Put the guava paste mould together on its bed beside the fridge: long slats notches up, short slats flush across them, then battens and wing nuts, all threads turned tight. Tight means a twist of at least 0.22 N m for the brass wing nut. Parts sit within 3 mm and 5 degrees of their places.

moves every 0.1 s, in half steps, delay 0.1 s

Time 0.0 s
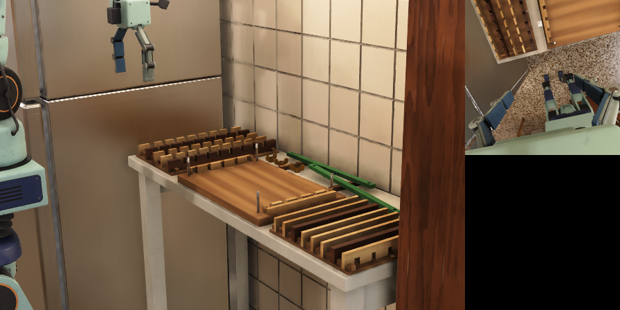C517 R439582682499600500555500417138e383484621

hold
B501498500
B504494500
B509489499
B513483498
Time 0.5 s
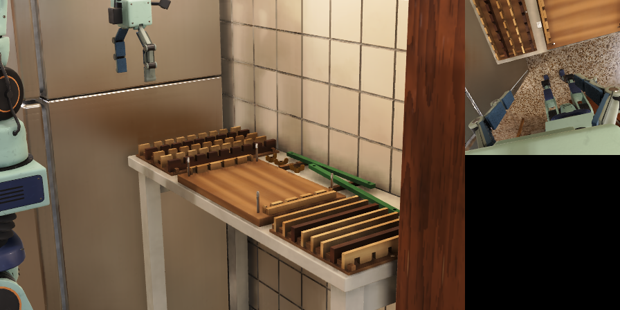C517 R443582681500600500555500417138e386484620

B516478498
B520474498
B522470498
B525467498
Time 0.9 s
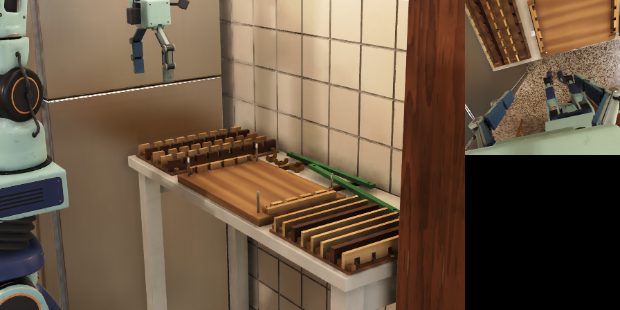C517 R457582676500600499555500416138e399484615

B526465498
B527464497
B527464497
B527465497
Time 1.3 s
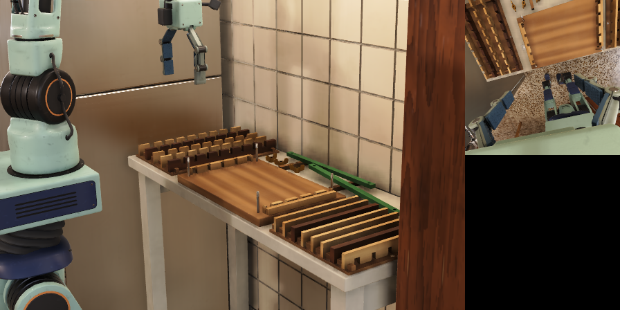C517 R477582668499600500554500416138e417484609

B525466498
B523469498
B521472498
B518476498
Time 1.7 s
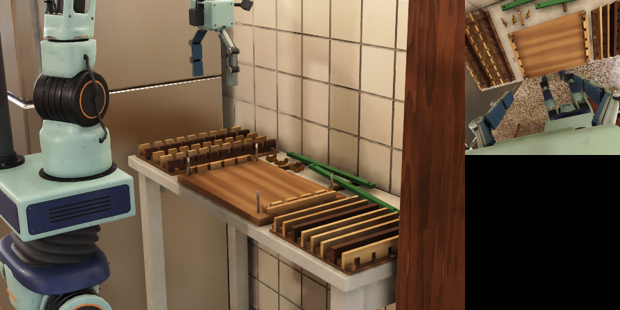C517 R493582662499600500553500415138e433484603

B514480499
B511486499
B507492499
hold
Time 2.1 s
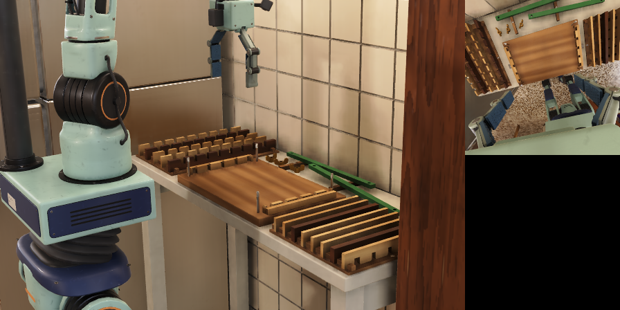C517 R499583660499600500553500415138e441484600

hold
R497502503500500500460
R493518521500500500460
R488538542500500500460
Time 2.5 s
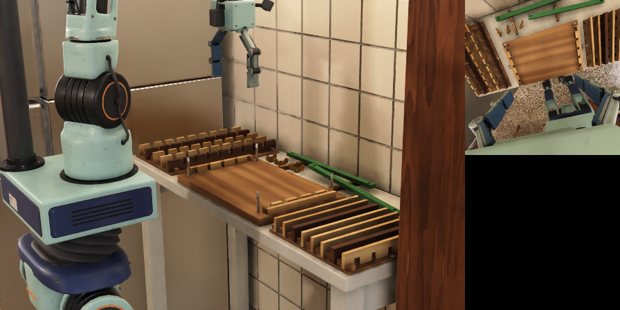C517 R498584662499600500553500415138e442484601

R482552560
R481558567
R478560571502500500460
R475562572502500500460
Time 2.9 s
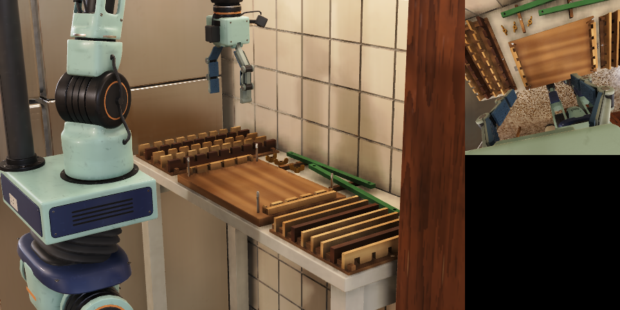C517 R494596675499600499553499415115e447487613

R477562573502500498460
R478562571502498498460
R478562571502498500460
R478560571502500500460
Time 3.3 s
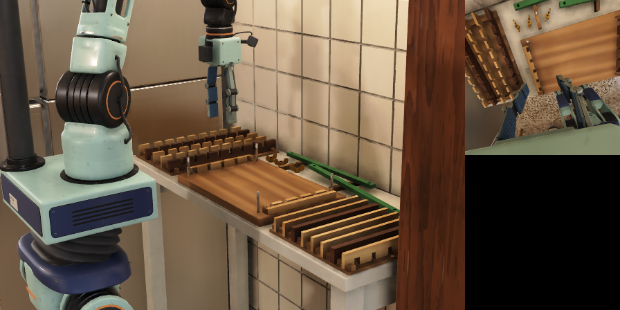C517 R489612693499600499554499416050e451493628

R477560573502500500463
R478562571
R478562571
R478558569
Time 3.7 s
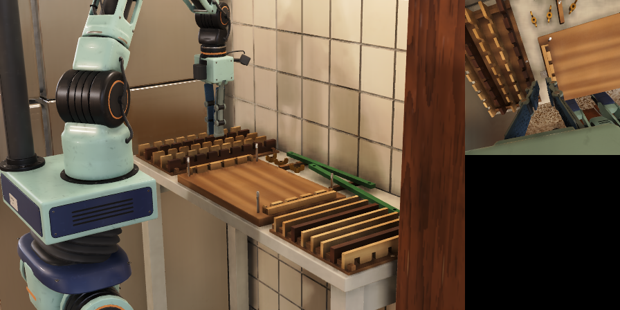C517 R485623706499600498554499416020e453503642

R482550560
R485540546
R492522525
hold
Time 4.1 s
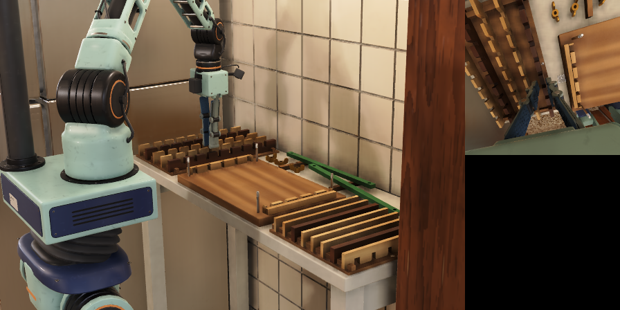C517 R482632716499600499554499416020e453511651

hold
hold
hold
hold
R502498500
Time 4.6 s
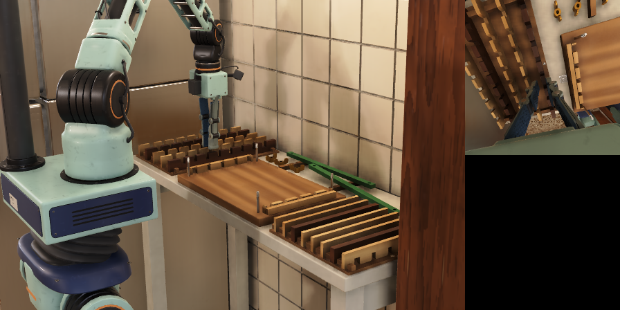C517 R482632716499600499554500416020e454510651

hold
R502500500
hold
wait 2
R500508500
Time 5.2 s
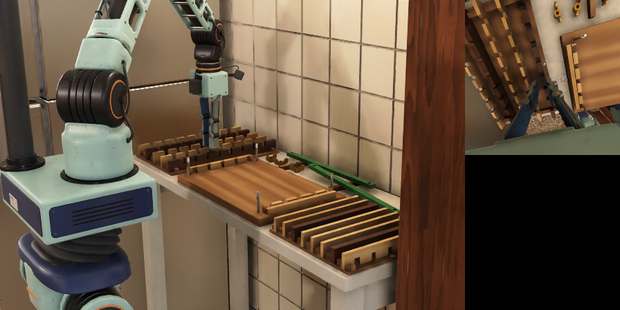C517 R482632716499600499554500416020e454510651

R502518498500500498500
R502524498
R502526498
R502522498
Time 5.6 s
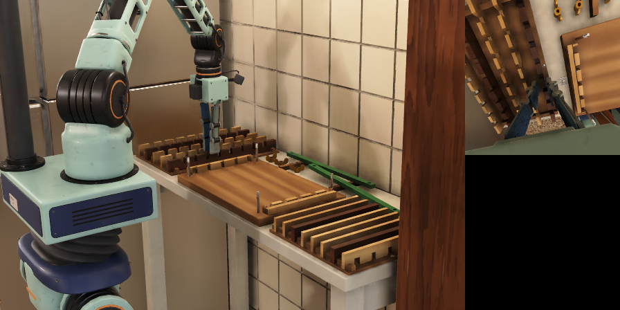C517 R482637716500600499554499416020e454512653

R502518498
hold
R500504500502500498500
hold
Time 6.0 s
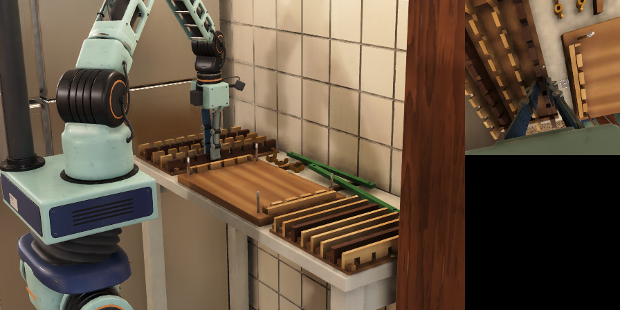C517 R483639716501600501554500416020e455513653

R500500500500500500500
hold
R500500500
R500500500500500500480
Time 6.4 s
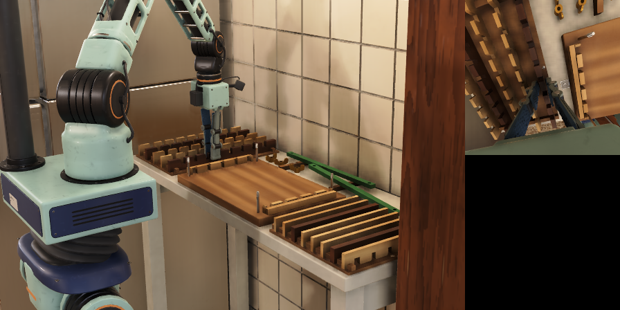C517 R483639716501600500554500416020e455513653

hold
R500500500
hold
hold
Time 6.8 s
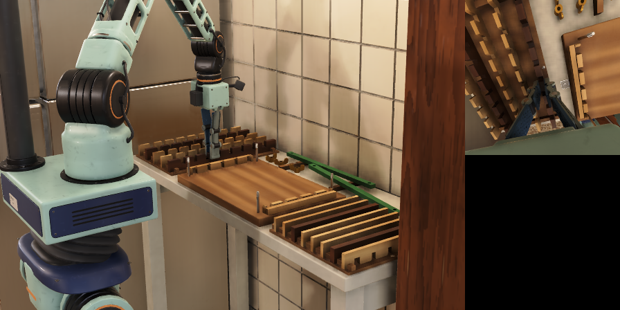C517 R483639716501600500554500416011e455513653

hold
R500496500
R500478500
R502458498500502500500
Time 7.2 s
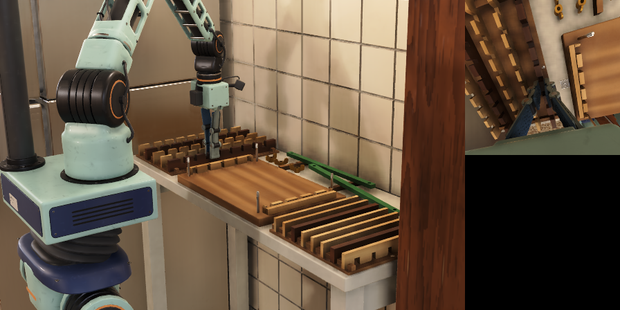C517 R483636716501600500553500416011e454512653

R508440492500508500500
R516434485500518500500
R526438475500528500500
R534452469498534500500
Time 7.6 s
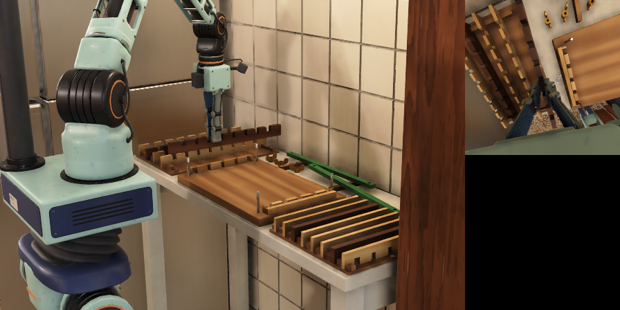C517 R486624713501600501542500409011e453506646

R534470469498536500500
R531486472498536500500
R530496474500536500500
R533498471500538498500
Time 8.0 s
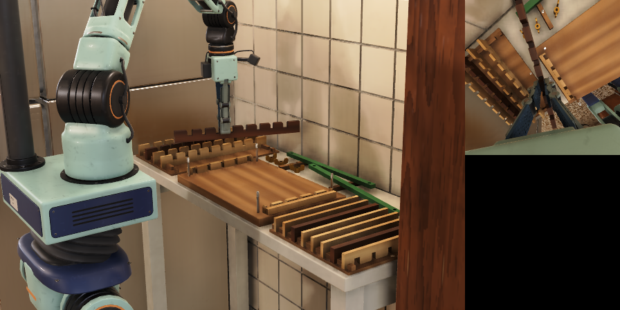C517 R494620706501600500513500401011e453503643

R532500468498538498500
R532500468498536500500
R533500471500536500500
R533500471500536500500
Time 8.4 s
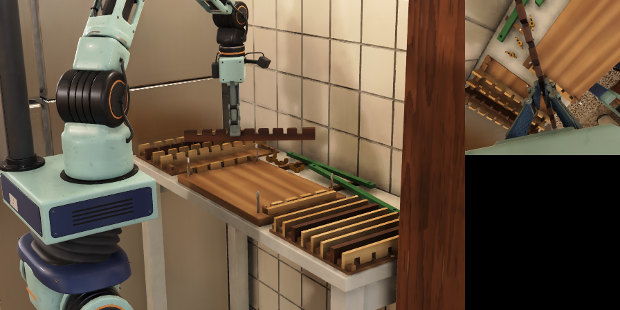C517 R500620700501600499488499401011e454502642

R531500470498536500500
R531500470498538498500
R534500469500538498500
R531498470500536498500
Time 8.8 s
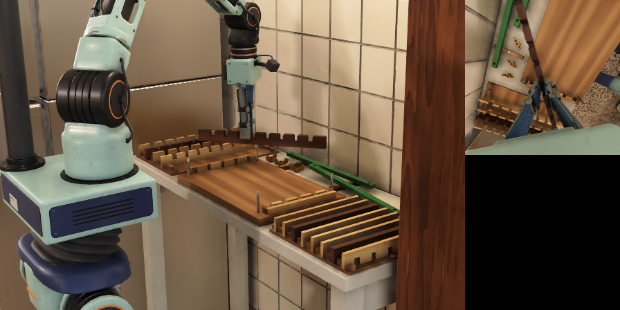C517 R507620693502600498460499408011e455502641

R534500469500536500500
R533500471498538500500
R531500470498538500500
R532500468498536498500e501504504
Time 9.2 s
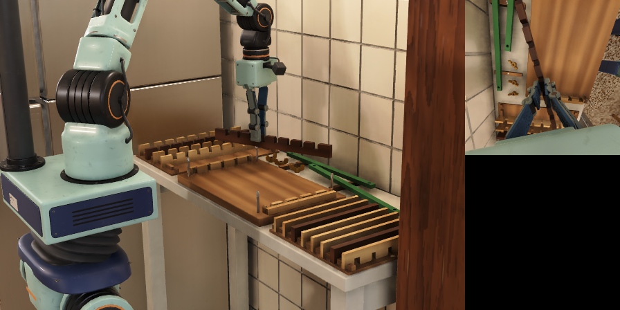C517 R514620687501600497436499423011e457502640

R532500468500536498500e503504503
R531502472500536500500e507504504
R528516476500530500500
R522530483500522500500
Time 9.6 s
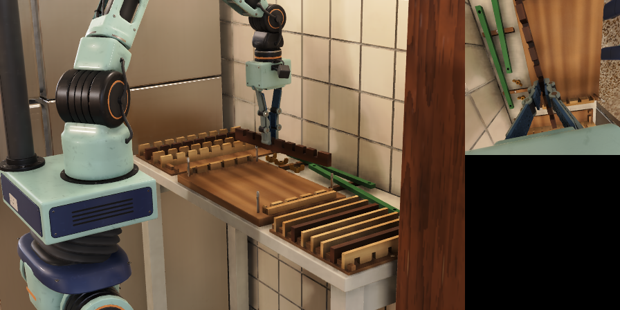C517 R521622680501600497417499444011e458504641

R510540490500512498500
R503538497
R500524500
hold
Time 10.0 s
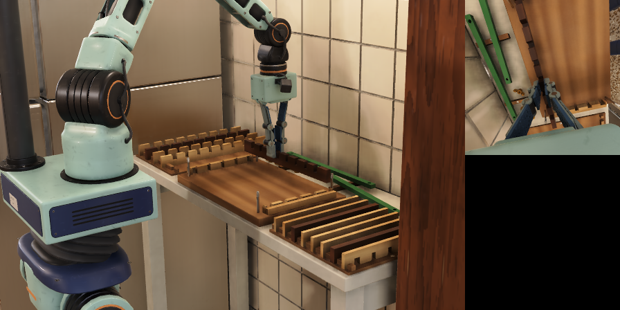C517 R522629679502600497416500446011e460506644

hold
hold
R502506498
R504512499498500500500
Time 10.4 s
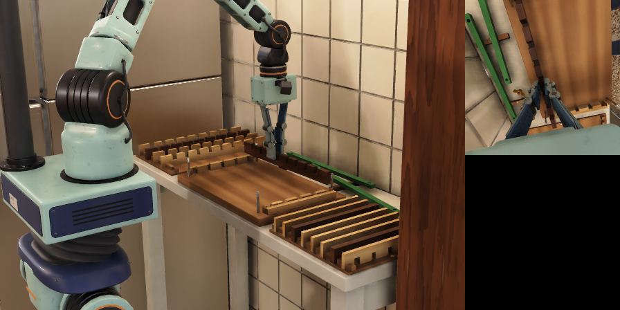C517 R523630679502600497416500446011e461507644

R502516498
R500514500
R498510502
R497506503500500500500
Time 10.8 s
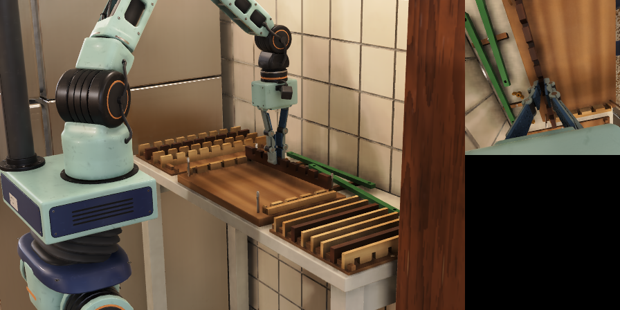C517 R523632679502600497415500447011e461508645

R498506502502500500500
R500510500503500503500
R500516500
R500518500
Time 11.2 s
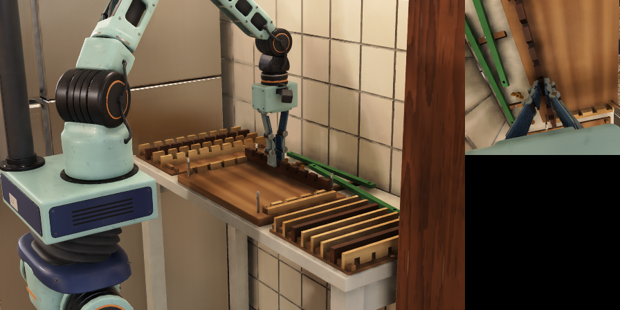C517 R523634679500600498415499447011e463509645

R500510500500500500500
hold
hold
R500504500500500500510
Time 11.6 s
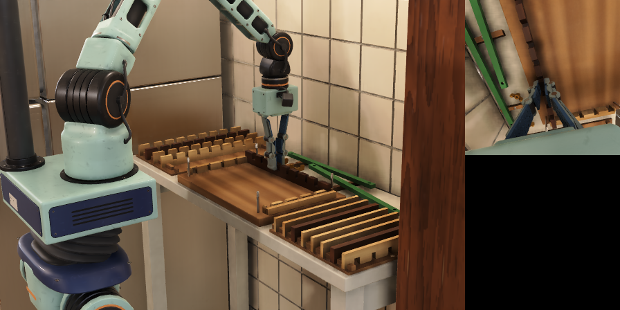C517 R523635679500600498415500447011e463509646

R500504500500500500509
hold
R500498500
R500488500
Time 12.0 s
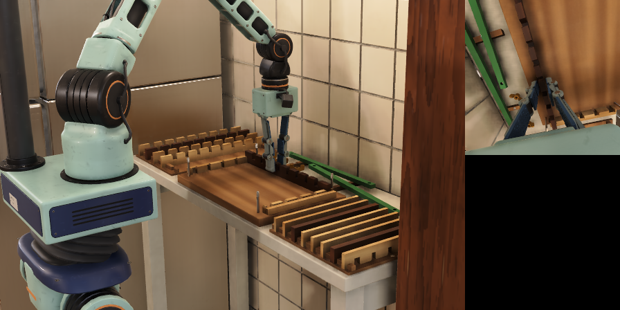C517 R523636679500600498415499447021e463509646

R500470502
R491458510502492500500
R479458520500480500500
R468464532500470500500
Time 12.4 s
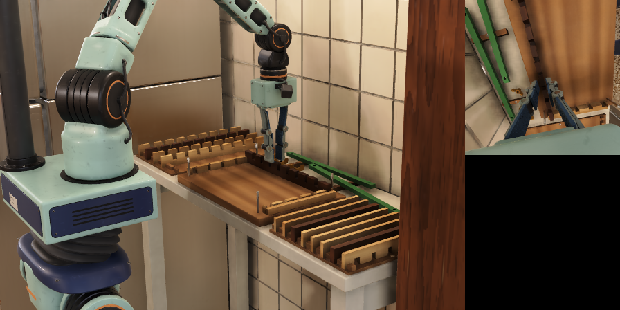C517 R520627682501600499421500439020e460506643

R458470540500466500500
R460478540500464500500
R463488535500464502500
R468494534500464502500
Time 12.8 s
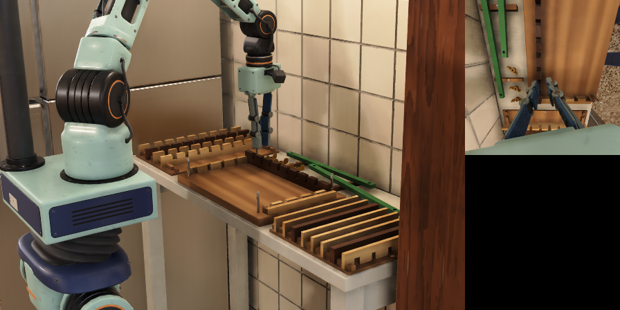C517 R512623689500600499438500422020e457504642

R465496535500464500500
R463498535500464500500
R463500537500464500500
R465502537500464500500
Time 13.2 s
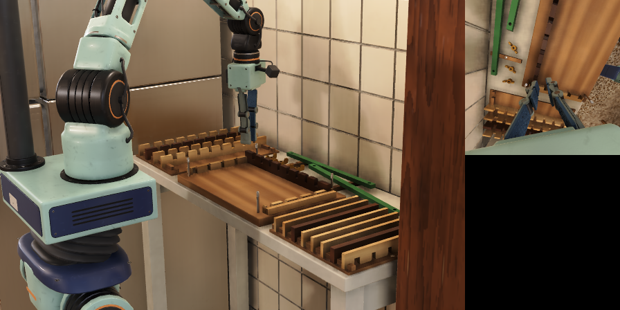C517 R504623698501600499464499407020e455504643

R463500539500464500500
R463500537500464500500
R463500537502464500500
R463500537502464500500
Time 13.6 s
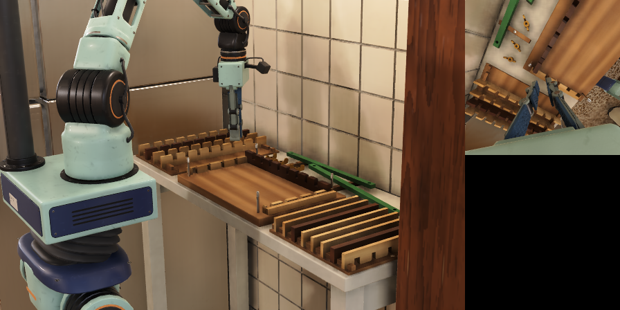C517 R497623705501600499488500401020e453505645

R463500535500464500500
R463502537500464502500
R465502537500464502500
R465506535500464500500
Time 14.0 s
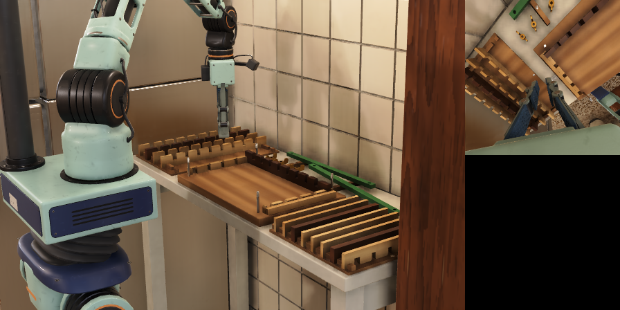C517 R489623713500600499515499401020e452507648

R463510535502464500500
R463518537502464500500
R463528539500464500500
R465534535500468500500
